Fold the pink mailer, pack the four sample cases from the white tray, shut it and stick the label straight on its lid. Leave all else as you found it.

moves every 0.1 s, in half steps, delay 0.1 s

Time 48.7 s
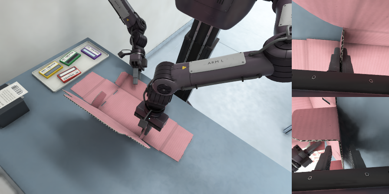C552 R516671397503548412531583546035e465587481 L525670337492599488417500555003e593561336

hold
R504498501500500500465
hold
hold
hold
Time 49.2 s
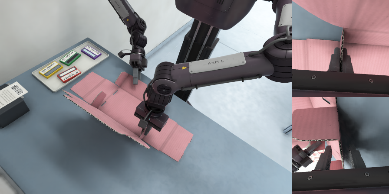C552 R516671397503548412531583546034e465587481 L525670337492599488417500555003e594561336

hold
hold
hold
hold
R499494496516500490500
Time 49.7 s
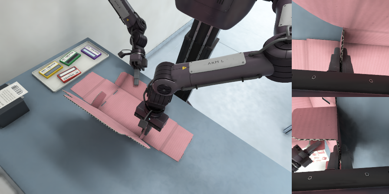C552 R516671397503548412531583546003e465587481 L525670337492599488417500555003e594561336

R495488491531500480500
R494486489536500476500
R496486489536500476500
R495488487536500476500
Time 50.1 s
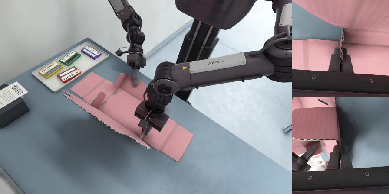C552 R515669396510563423540569561003e461577483 L525670337491599487417500555003e594561336

R495488487536500476500
R493490488536500476500
R495492485536500476500 L503500501496500501500
R495494485538500476500 L503502503488500509500
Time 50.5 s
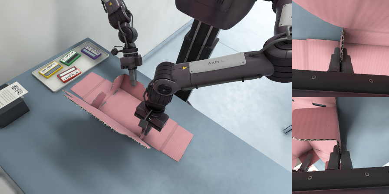C552 R513667393523579443550541576003e458568483 L525670337491599487417500555003e594561336

R493496486538500476500 L506502506478502515500
R493498486538498476500e489500434 L507504508471502519500
R495500487534500477500e492500431 L510506509470500522500
R499500492522500485500e496502455 L507504508471500521500e499506503
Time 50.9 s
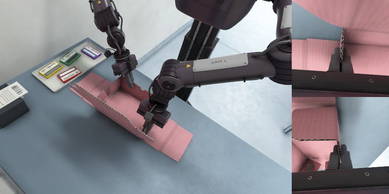C552 R510666390538586466555508583003e456568472 L526670338482594472417500555003e596562335

L507504508475500518500
L505504507480500514500
L505506507484500510500
L503504503491500505500
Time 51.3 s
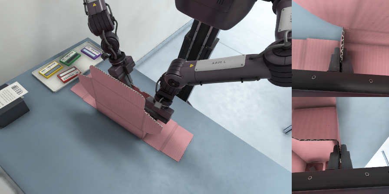C552 R510665388544586475555497583003e456568467 L527672339470584455416500555003e596564335

hold
hold
R503500501502500499511 L503502501
hold
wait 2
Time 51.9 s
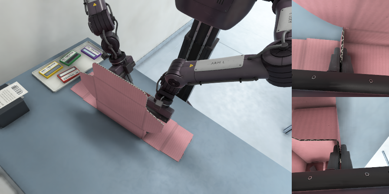C552 R510665389544586474555497583003e455568467 L527672340469583453416500555003e596565335

hold
hold
R498492501
R481458511499498503500
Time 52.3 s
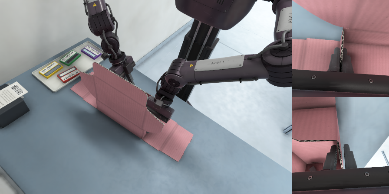C552 R510666389544586475555496583014e456568467 L527672340469582453416500555003e596565335

R458426524498494505500
R433432533490478514500
R419458534482462526500 L503502501497500503500
R417484528476454534500 L504504501501500508500
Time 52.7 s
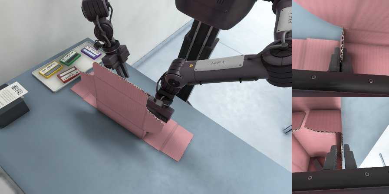C552 R500654393541588475549502587014e455561476 L527672340469582453416500555003e596565335

R419502523476450539500 L506504498505500515500e530500489
R423508522476450539500 L508504497507500519500e543502484
R423506522476448539500 L508504497507500519500e542504487
R421506522476448539500 L506504498507500519500e536502489
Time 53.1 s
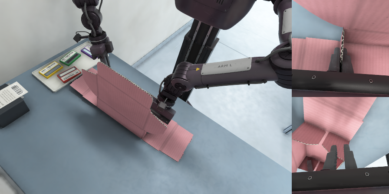C552 R482653399526592470510528596014e457556486 L527672339463582457417491554003e602564333

R421506522474450539500 L506504498507500519500
R423506522474450539500
R423506522476448539500 L503502501
R424508519476448539500
